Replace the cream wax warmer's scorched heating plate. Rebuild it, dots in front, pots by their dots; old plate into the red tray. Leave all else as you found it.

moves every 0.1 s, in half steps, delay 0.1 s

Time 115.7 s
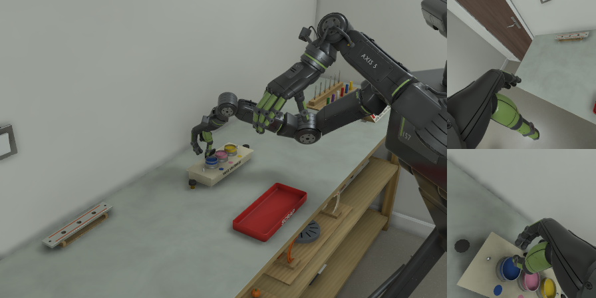C527 R481697629504600496418505557017t515531624i524563625m506563625r490540566l478539560e572671624 L532606495500600500595500531096t515512623i521394624m504394625r487393622l472396602e603590450

R515498536498500498500t500503500i500498500m500498500r500500499l501500499
R513496534498500498500t500498500i500501500m500500501r500500501l500500501
R513498530t501505499i500498499m500497499r500500499l500500499
R511498526500500498500t500498501i500500501m500501501r500500501l500500501
R509496522m500501500
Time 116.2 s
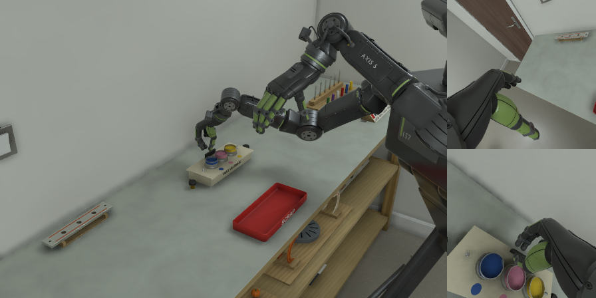C527 R484698638506600495418508557011t515535623i523561624m506560625r490540565l479539559e575670630 L532606495500600500595500531096t515512623i521394624m504394625r487393622l472396602e603590450

R509496520i500501501
R510498516498500500500
R508498514
R506498510
R504496506
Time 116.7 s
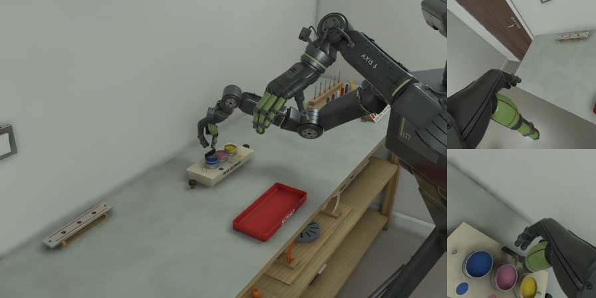C527 R486698643507600494418509557015t515532624i524562626m507562625r490540566l479539560e576670632 L532606495500600500595500531096t515512623i521394624m504394625r487393622l472396602e603590450

R504496502
hold
hold
hold
R502508498
R502518498502500498500
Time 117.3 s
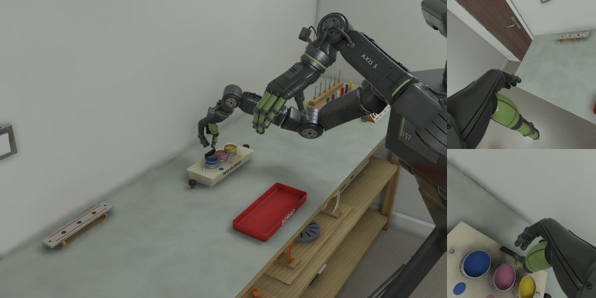C527 R486698644507600494418509557015t515532624i524562626m507562625r490540566l479539560e576670633 L532606495500600500595500531096t515512623i521394624m504394625r487393622l472396602e603590450

R502524498
R502524500500500500500
R504522500
R504516498
hold
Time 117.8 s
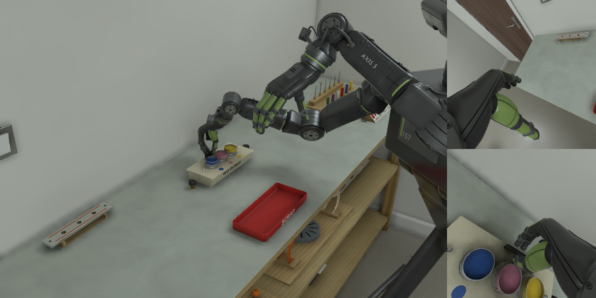C527 R486705644508600495419509557015t515532624i524562626m507562625r490540566l479539560e577671632 L532606495500600500595500531096t515512623i521394624m504394625r487393622l472396602e603590450

R502498498
Rt500506500i500494500m500495500
hold
Rt500506500i500494500
Rt500500499i500493499m500495500
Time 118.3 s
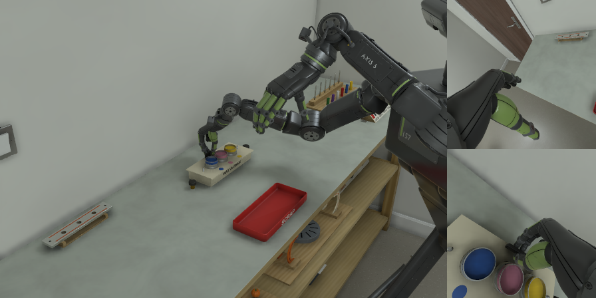C527 R486705644508600495419509557007t515536625i524557626m507558625r490540566l479539560e577672632 L532606495500600500595500531096t515512623i521394624m504394625r487393622l472396602e603590450

Ri500498499m500495500
Rt500503499i500497499m499500500
Rt502523492i498491496m499494496r500500499l500500499
Rt505539481i496483492m499487491r500500497l501500497
Rt507548470i494476487m499479486
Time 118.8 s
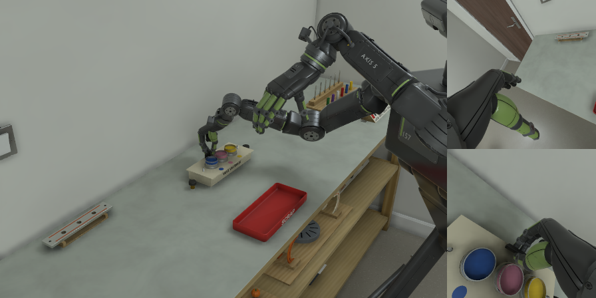C527 R486706644508600495419509557003t515537624i524555625m506555625r490540566l479539559e577672632 L532606495500600500595500531096t515512623i521394624m504394625r487393622l472396602e603590450

Rt507546471r500500497
Rm497480488r500500497l501500497
hold
Rr500500497
R502494500r500500497l500500498
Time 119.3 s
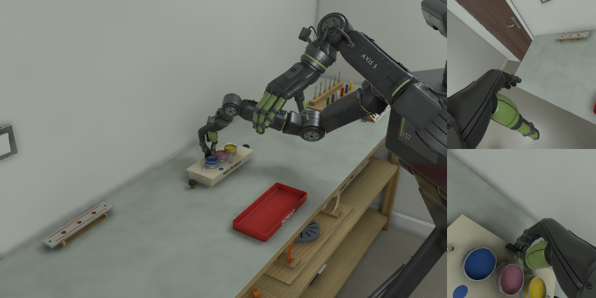C527 R486706644507600495419509557001t515538624i523555625m506555624r490540561l480539555e578672632 L532606495500600500595500531096t515512623i521394624m504394625r487393622l472396602e603590450

R502488500
R502478500
R502472500r500501498l500501498
R502468500
R502458500
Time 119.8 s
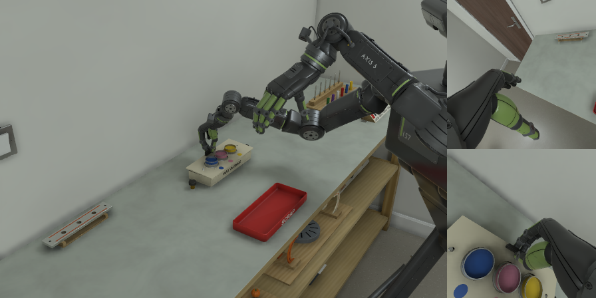C527 R486702644507600495418509557002t515538624i523554625m506554624r490540558l479540552e577671632 L532606495500600500595500531096t515512623i521394624m504394625r487393622l472396602e603590450

R504450502r499501499l500501499
R516450506
R530460509
R548476517r500502499l500501500
R565488526
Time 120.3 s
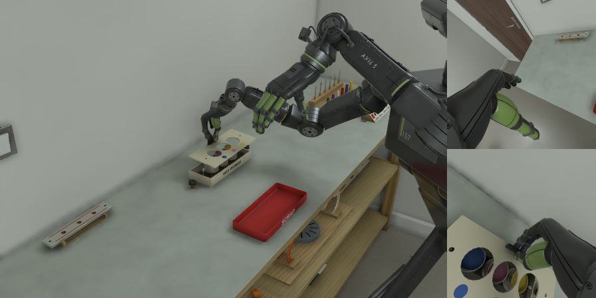C527 R490692646507600495418509557002t515538624i523554625m506554624r490541557l478541551e577669635 L532606495500600500595500531096t515512623i521394624m504394625r487393622l472396602e603590450

R581496534
R593498539
R597498539
R595496539
R595498541
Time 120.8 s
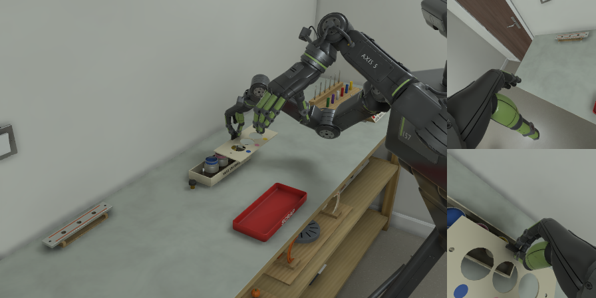C527 R513692656507600495419508558002t515538624i523554625m506554624r490543556l478542551e595676645 L532606495500600500595500531096t515512623i521394624m504394625r487393622l472396602e603590450

R595498541
R595500539
R595500539
R587500537e568510504
R575500532
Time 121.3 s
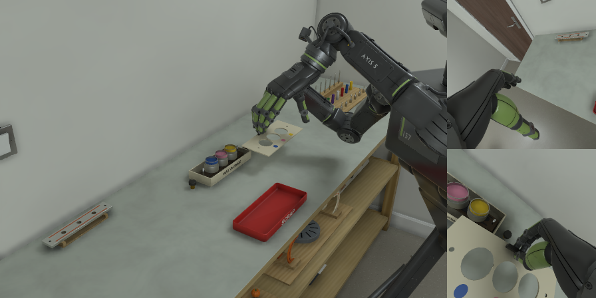C527 R539693668507600495419509558002t515538624i523554625m506554624r490543556l478542551e617682647 L532606495500600500595500531096t515512623i521394624m504394625r487393622l472396602e603590450

R561508526
R547520519
R528538511
R512554504
R504562500
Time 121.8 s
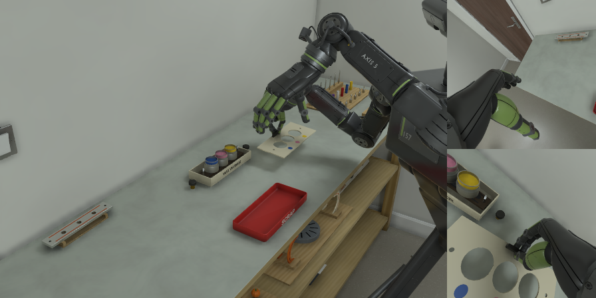C527 R551700673507600495419509558002t515538624i523554625m506554624r490543556l478542551e630685645 L532606495500600500595500531096t515512623i521394624m504394625r487393622l472396602e603590450

R502558500
R502542498
R502526498
R502510498
R502502498
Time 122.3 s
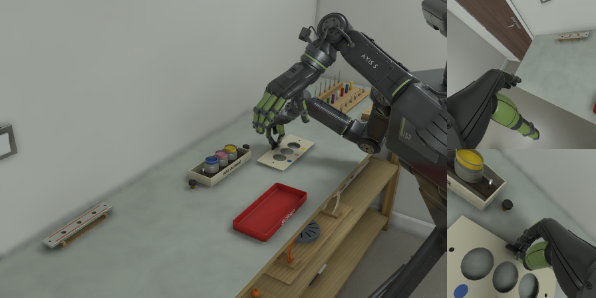C527 R551712673507600495419509558002t515538624i523554625m506554624r490543556l478542551e634688640 L532606495500600500595500531096t515512623i521394624m504394625r487393622l472396602e603590450

hold
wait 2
R502498500
R502504500
R502506498
R502506498
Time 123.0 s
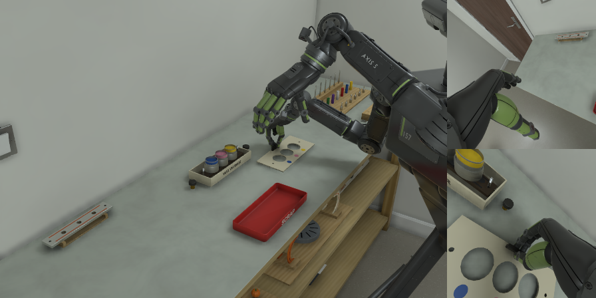C527 R551713674507600495419509558001t515538624i523554625m506555624r490543556l478542551e634689639 L532606495500600500595500531096t515512623i521394624m504394625r487393622l472396602e603590450

R502504498
R502506498
R502506500
R502496498
hold
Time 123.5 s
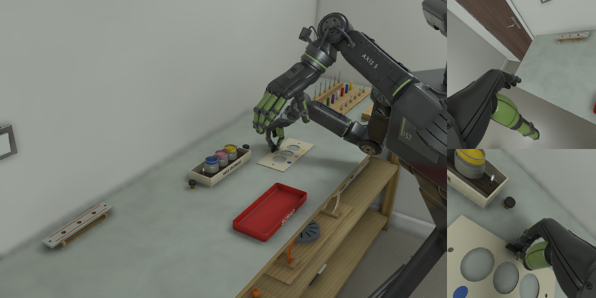C527 R551715673507600495419509558001t514538624i523554625m506555624r490543556l478542551e635689638 L532606494500600500595500531096t515512623i521394624m504394625r487393622l472396602e603590450

R502496500
hold
hold
hold
Rt504532484i497484493m499487493
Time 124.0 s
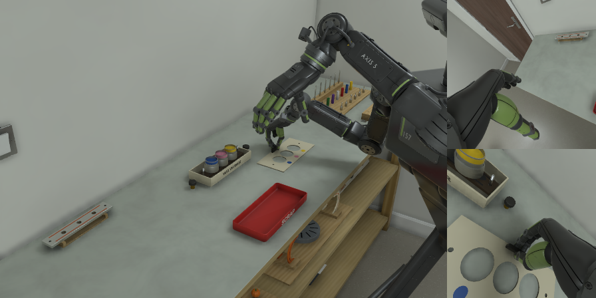C527 R551715673507600494419509558001t514538624i523554625m506555624r490543556l478542551e635689638 L532606495500600500595500531096t515512623i521394624m504394625r487393622l472396602e603590450

R502498500t501508498i499496499m500497499
Rt500499500i499502500m501501500
Rt500497500i499504500m501504500
Rt500494500i500506500m500506500r500500501l500500501
Ri500506499m500507500r500498504l501498503
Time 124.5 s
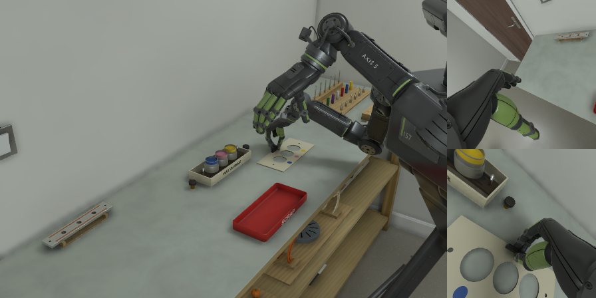C527 R551715673507600495419509558006t514535625i523557625m506557625r490543556l478542551e635689638 L532606494500600500595500531096t515512623i521394624m504394625r487393622l472396602e603590450

Ri500504500m501503501r500499503l501498505
Rt501500500r500498506l500499503
Rr500500504l500500502
Rr500500504l500500502
Ri500499500r500500502
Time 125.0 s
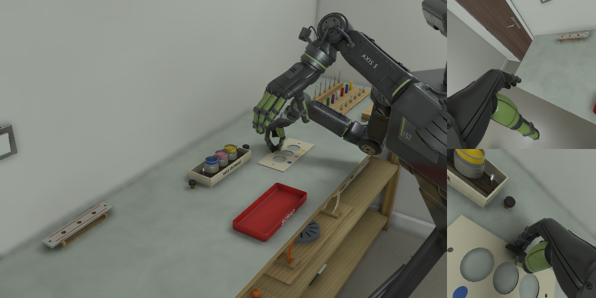C527 R551715673508600494419509558016t515531625i524562625m507562626r490541562l478540555e635689638 L532606495500600500595500531096t515512623i521394624m504394625r487393622l472396602e603590450

Rr500500502l500500502
Rr500500502
R502492498r500500502l500500502
R502474498r500499501
R502454498l501500501
R502436498
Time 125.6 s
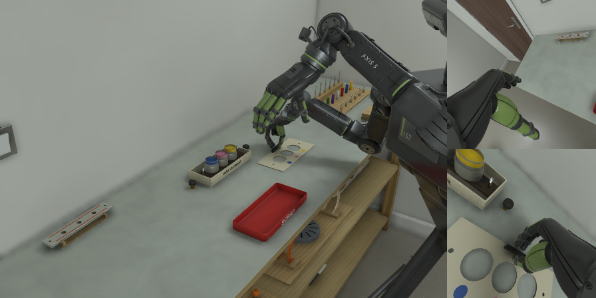C527 R551712673507600495419509558015t515532625i524561625m507562626r490541566l478540559e634689639 L532606495500600500595500531096t515512623i521394624m504394625r487393622l472396602e603590450

R500428496t500492500i500508500m500508500l501499501
R494432494t500480500i500520500m500520500
R482446487t500480500i500521500m500520500
R463468477502500502500i500514500
R441488464502500504500
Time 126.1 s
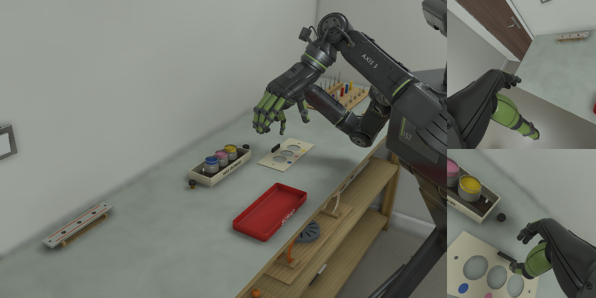C527 R548696672507600495419509558052t515514625i524581626m507580626r490540566l479539560e628685645 L532606495500600500595500531096t515512623i521394624m504394625r487393622l472396602e603590450

R425496456502498504500
R413496451504498504500
R409498449504500506500
R411498449504500506500
R417496450504500506500
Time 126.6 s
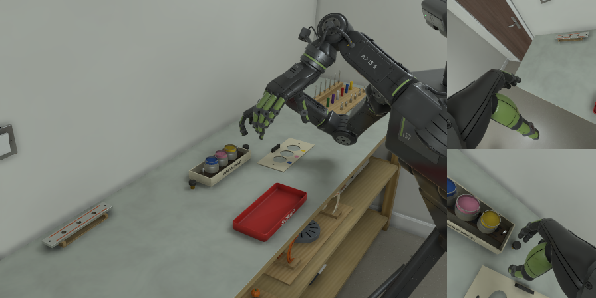C527 R525696659504600498418504557058t515510625i524583626m507583626r490540566l479539560e612683645 L532606495500600500595500531096t515512623i521394624m504394625r487393622l472396602e603590450

R423498454
R437502462502500504500
R453504473
R473512481500500504500
R488514490
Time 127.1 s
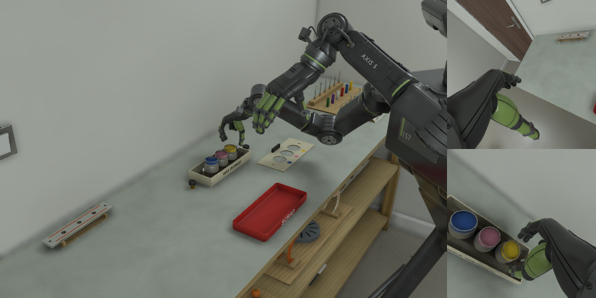C527 R506697649501600500418501557058t515510625i524583626m507583626r490540566l479539560e596680640 L532606494500600500595500531096t515512623i521394624m504394625r487393622l472396602e603590450

R498508496
hold
hold
R502498498
hold
hold
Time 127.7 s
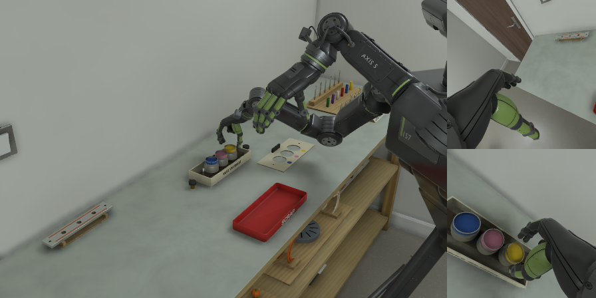C527 R505699649500600500418500557058t515510625i524583626m507583626r490540566l479539560e596681639 L532606495500600500595500531096t515512623i521394624m504394625r487393622l472396602e603590450

R502504500
R502518502
R504528502
R504532500
R504530498
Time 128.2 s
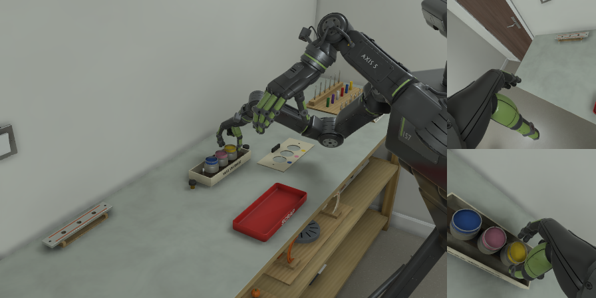C527 R505703649500600500418500557058t515510625i524583626m507583626r490540566l479539560e597682638 L532606495500600500595500531096t515512623i521394624m504394625r487393622l472396602e603590450

R502522498
R502510500
R502502500
hold
Rt500504500i500498500m500497500
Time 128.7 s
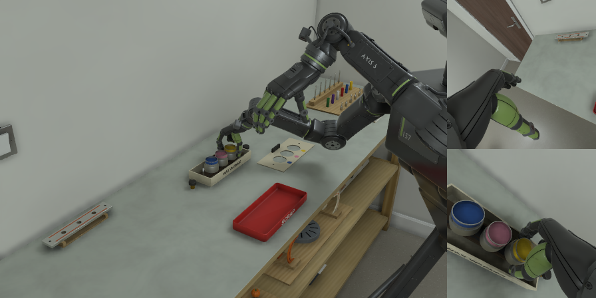C527 R505708649500600500418500557058t515510625i524583626m507583626r490540566l479539560e598683637 L532606495500600500595500531096t515512623i521394624m504394625r487393622l472396602e603590450

Rt500506500i500495500m500495500
Rt500506500m500494500
Rt500505500i500495500m500494500
Rt500499500i500495500m500499500
Ri500498500
Rt500506499i500498500m500497499l500500499
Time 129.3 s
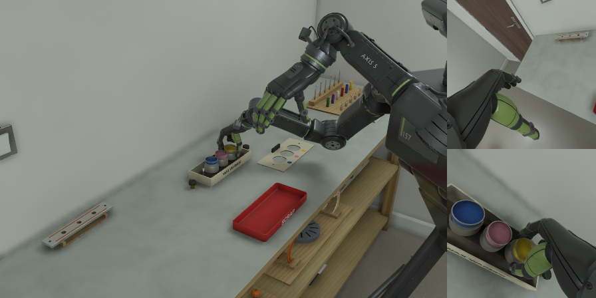C527 R505708649500600500418500557048t515515625i524578626m507578626r490540566l479539560e598683637 L532606495500600500595500531096t515512623i521394624m504394625r487393622l472396602e603590450

Rt501515498i499496499m500493498r500500497l500500498
Rt501520497i499493499m499491498l501500497
Rt501518497i499492499r500500497
Rt501518497i499491499m500489498r500500497l501501497
Rr500500497
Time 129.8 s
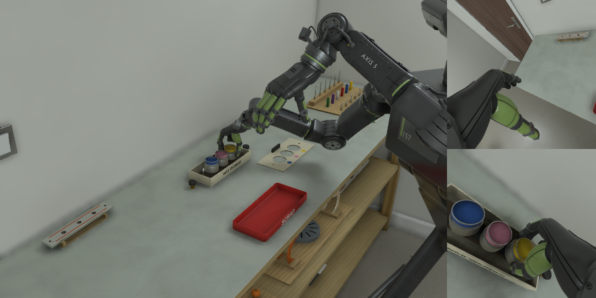C527 R505708649500600500418500557045t515517624i523577626m506577625r490540563l479539557e598683637 L532606495500600500595500531096t515512623i521394624m504394625r487393622l472396602e603590450

Rr500500497l500500498
Rr500500497l500500498
R502486498
R502474498r500501498l500501498
R504464496
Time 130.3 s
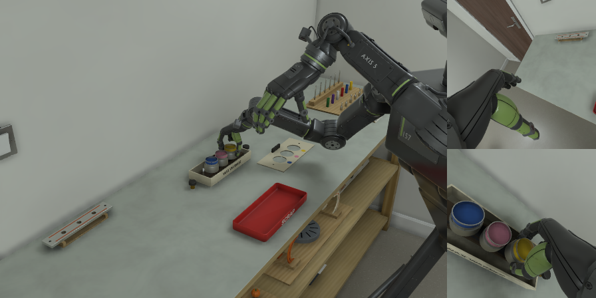C527 R505707649500600500418500557045t515516624i523576626m507577626r491540559l479540554e598683637 L532606495500600500595500531096t515512623i521394624m504394625r487393622l472396602e603590450

R510462494
R522466487r499501498l500501499
R537476477
R553488466
R569494456m499490497r500502499l500501499
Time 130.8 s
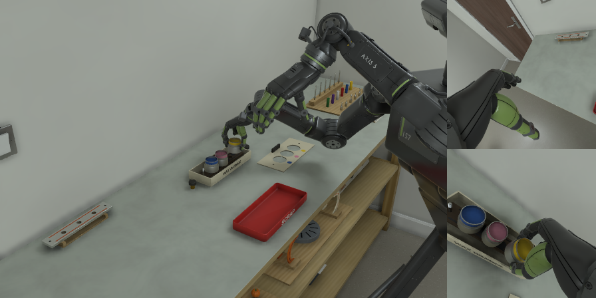C527 R511699645500600500418500557045t515516624i523576626m507577626r490541557l478541552e599683638 L532606495500600500595500531096t515512623i521394624m504394625r487393622l472396602e603590450

R575498454e552520498
R571498456e548516497
R559506464
R545518471
R529534481
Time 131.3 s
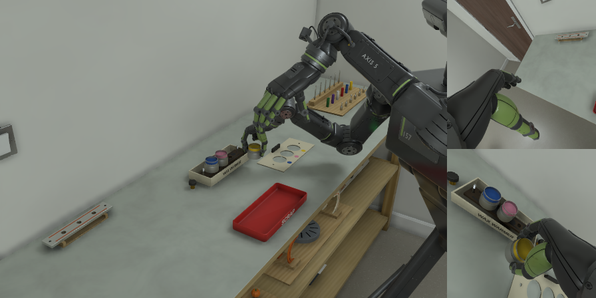C527 R528701635499600500418500558045t515516624i523576626m506576626r490543556l478542551e613689637 L532606494500600500595500531096t515512623i521394624m504394625r487393622l472396602e603590450

R512546492
R504544498
R502532498
R502520498
R502514500t500516497i500492499m500491498
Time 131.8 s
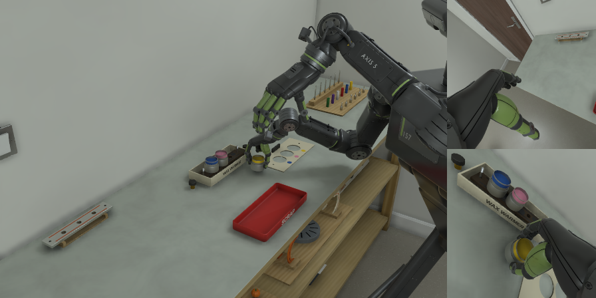C527 R531711633500600500418500558045t515516624i523576626m506576626r490543556l478542551e620692634 L532606495500600500595500531096t515512623i521394624m504394625r487393622l472396602e603590450

R502506500t500507499i500497499m500496499
R502500498t500499500i500501500m500501500
Rt500498500i500503500m500503500
Rt500496500i500505500m500505500
Rt500494500i500506500m500506500r500499502l500499501
Rt500496500r500498506l501498505
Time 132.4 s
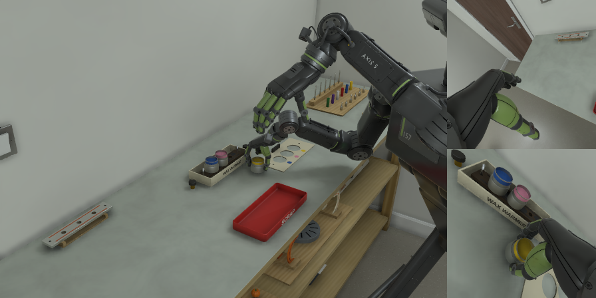C527 R531713633500600500418500558051t515514624i524579625m506579626r490543556l478542551e621692633 L532606495500600500595500531096t515512623i521394624m504394625r487393622l472396602e603590450

Rt500498500i500502500m500502500r500499505l500499503
Rr500499503l501498505
Rr500500502l500499504
Rr500500502
Rr500500502
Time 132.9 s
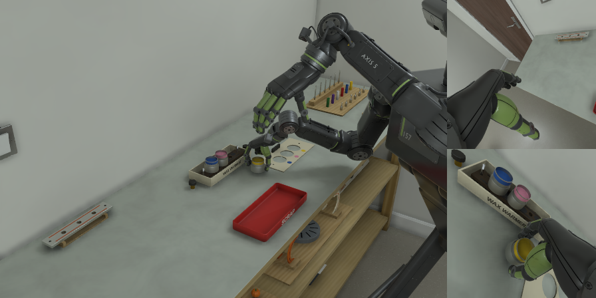C527 R531713633500600500418500558059t515510624i524583625m506584626r490541561l478539557e621692633 L532606495500600500595500531096t515512623i521394624m504394625r487393622l472396602e603590450

Rt500501500r500500502l501500502
Rr500500502
R502486500r500500502
R502470500
R502450498r500499501
R502436498r500499501
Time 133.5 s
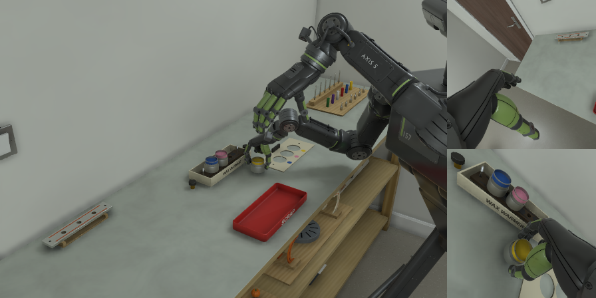C527 R530710633500600500418500558058t515510624i524583625m506584626r490541565l479539560e620692634 L532606495500600500595500531096t515512623i521394624m504394625r487393622l472396602e603590450

R500436504
R494444512
R483462528
R473482543e475480523
R460492557
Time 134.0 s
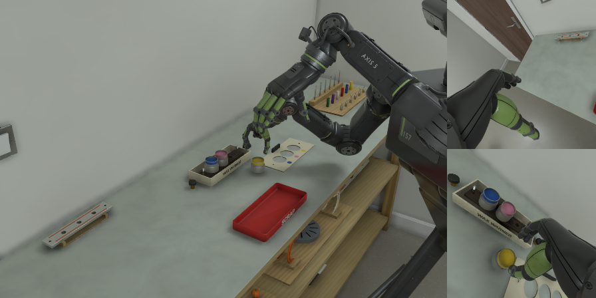C527 R528696636500600500418500558058t515510624i524583625m506584626r490540566l479539560e612688637 L532606494500600500595500531096t515512623i521394624m504394625r487393622l472396602e603590450

R446496564
R431496544
R420496512
R423496478
R433498454
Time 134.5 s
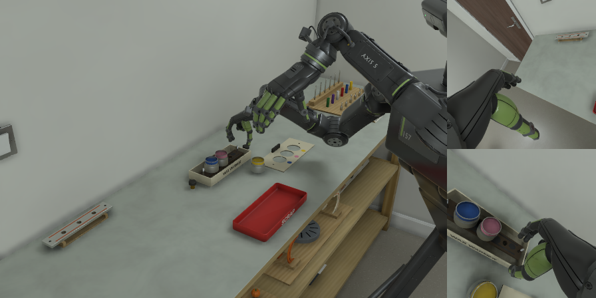C527 R512696648501600499418501557058t515510624i524583625m506584626r490540566l479539560e600682641 L532606495500600500595500531096t515512623i521394624m504394625r487393622l472396602e603590450

R447500448
R459502457
R475508473
R488516484
R496512492
